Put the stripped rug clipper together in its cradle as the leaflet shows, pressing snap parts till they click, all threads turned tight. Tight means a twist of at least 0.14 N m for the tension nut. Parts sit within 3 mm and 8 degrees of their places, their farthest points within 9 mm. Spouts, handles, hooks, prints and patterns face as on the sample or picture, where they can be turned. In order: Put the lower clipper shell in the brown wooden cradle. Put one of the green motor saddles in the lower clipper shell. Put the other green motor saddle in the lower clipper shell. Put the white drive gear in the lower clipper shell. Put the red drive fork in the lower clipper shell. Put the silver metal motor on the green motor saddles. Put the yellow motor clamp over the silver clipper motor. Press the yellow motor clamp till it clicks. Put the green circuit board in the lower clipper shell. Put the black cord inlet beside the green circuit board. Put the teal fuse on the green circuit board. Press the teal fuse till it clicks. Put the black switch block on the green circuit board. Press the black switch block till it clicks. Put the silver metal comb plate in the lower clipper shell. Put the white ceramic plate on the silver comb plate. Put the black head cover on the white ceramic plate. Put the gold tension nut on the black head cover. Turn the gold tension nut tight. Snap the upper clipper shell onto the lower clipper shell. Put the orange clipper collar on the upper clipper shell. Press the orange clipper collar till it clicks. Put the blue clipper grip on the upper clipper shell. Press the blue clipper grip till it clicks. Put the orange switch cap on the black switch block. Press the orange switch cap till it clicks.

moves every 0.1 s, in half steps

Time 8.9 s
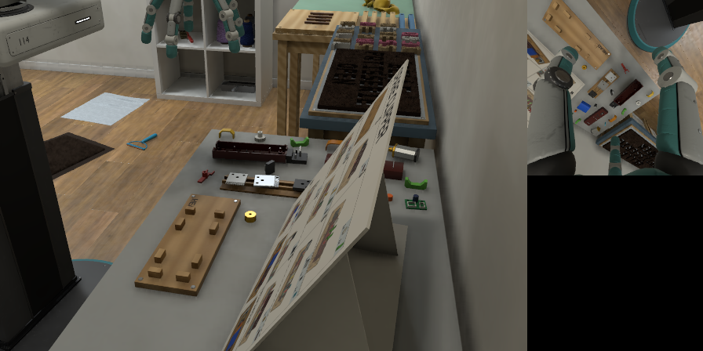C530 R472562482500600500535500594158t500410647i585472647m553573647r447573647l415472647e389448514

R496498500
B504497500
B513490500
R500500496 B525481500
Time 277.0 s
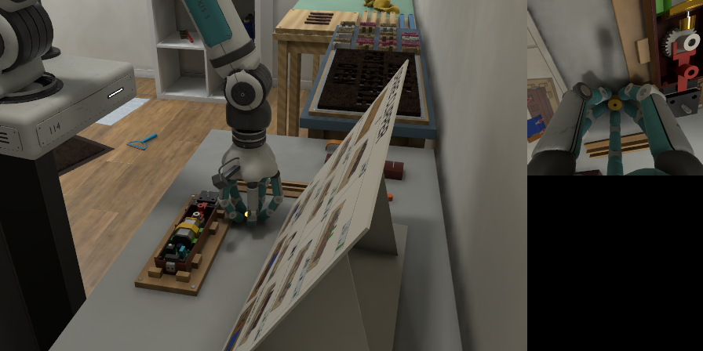C530 R495638454500600500488500599028t500478647i521493647m513518647r487518647l479493646e444488465

Rt500505500m497496500r503495500l509503500
Rt500505500i495502500m497496500r503496500l504502500
Rt500501500i495502500m497496500r501500500l505502500
Rt500503498i496501497m497496497r503496497l504501497
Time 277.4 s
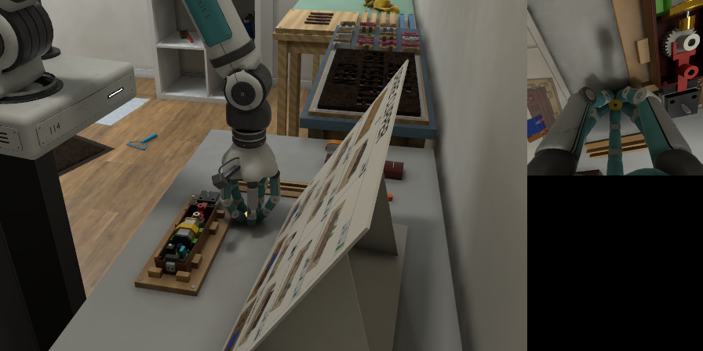C530 R495638454500600500488500599019t500483647i516495648m510514648r490514647l484495647e444488465

Rt500507496i491503494m494492494r506491494l510503494
Rt500508495i490503493m493491493r507490493l511503493
R496486500t500507496r506492494l510503494
R492466499500494498500
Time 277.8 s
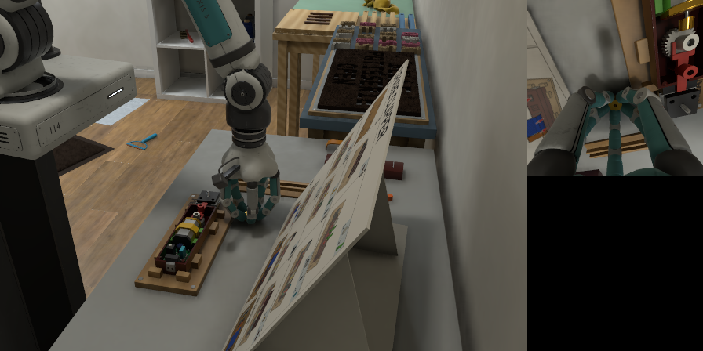C530 R495637454500600500488500599016t500484646i515495646m510513646r490513646l485495646e443488465

R480446504500478498500r506493495l509503495
R463436509500454500500
R451440514500436500500
R445450516500428500500
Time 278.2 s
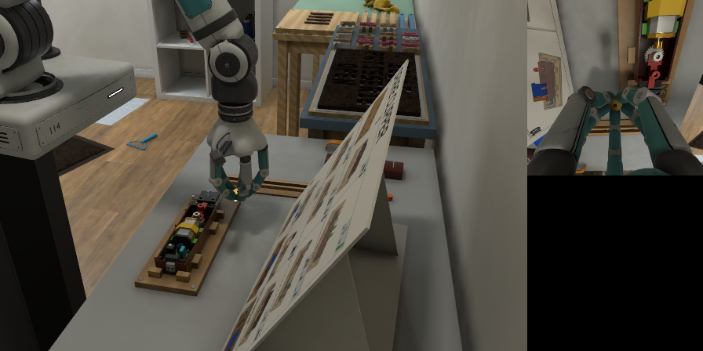C530 R489625456501600500459500591016t500484646i515495646m510513646r490513646l485495646e430479468

R443466516500428500500t500508496i489503494m492490493r508491494l512504494
R445482514500428502500t500509495i487503493m491489492r509490493l513504492
R453496513500438502500t500510495m491488492r509489493l514504492
R467508508500458500500
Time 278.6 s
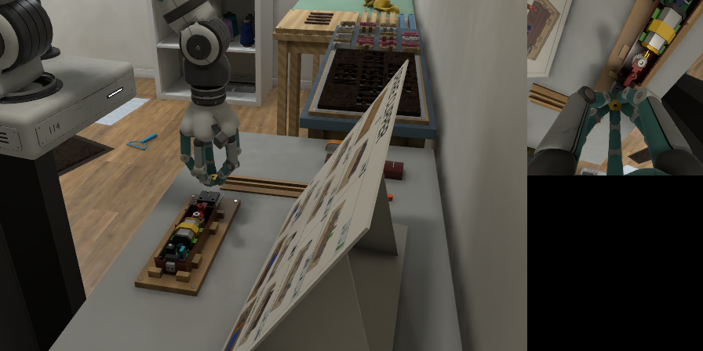C530 R477621460500600500419500559016t500484646i515495646m510513646r490513646l485495646e420475470

R482512503502478500500i487504492
Rt500508496i489503494m492491493r507491494l511504494
R496500500500498500500t500506497i491502495m493493495r506493495l509503495
R498498500
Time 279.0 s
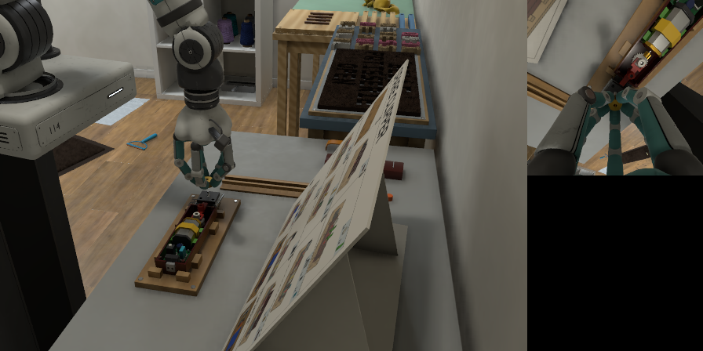C530 R475623460500600500413500550016t500484646i515495646m510513646r490513646l485495646e420475470

hold
R498502498
R498506498
R498508498
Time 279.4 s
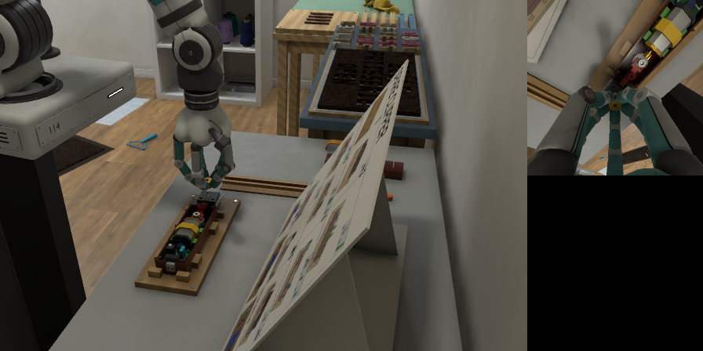C530 R475623460500600500413500550016t500484646i515495646m510513646r490513646l485495646e421475470

R498510498
R498514498
R498516498
R498514498
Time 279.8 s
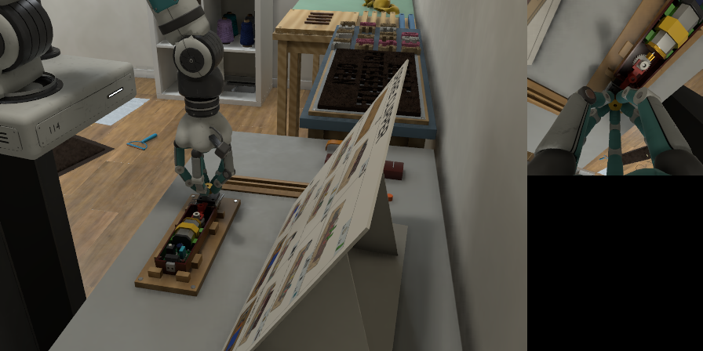C530 R475627460500600500413500550016t500484646i515495646m510513646r490513646l485495646e424476470

R498508500
hold
Rt500507496i490503495m493491494r507492495l510503494
hold
hold
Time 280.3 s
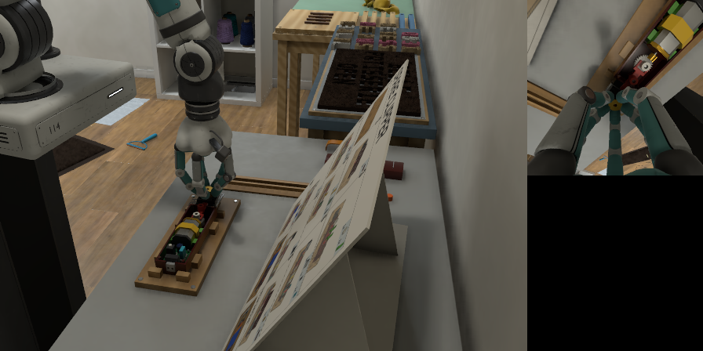C530 R475628460500600500413500550016t500484646i516495646m510513646r490513646l485495646e425477469

R498500498500502500500i491502495m493492494r506493495l509503495
R498500498500506500500
R498500498500518500500
R498500500500534500500
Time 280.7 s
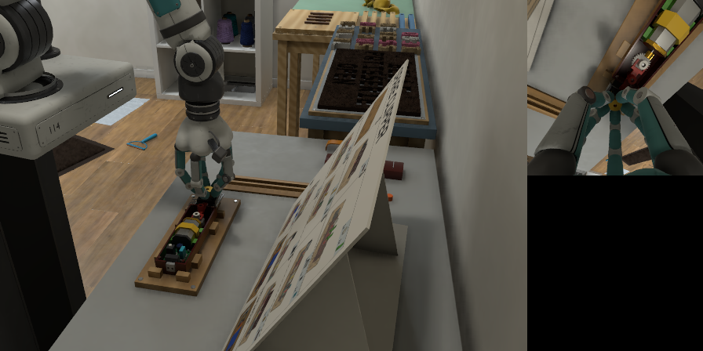C530 R475628460500600500419500558016t500484646i515495646m510513646r491513646l485495646e426477469

R498500500500564500500
R498500500500588500500t500508496i489504494m491491493r507491494l512502494
R498500498500600500500t500509495i488505493m490490492r508489493l513503493
R498500498500602500500t500510495i487505493m489489492l514503493
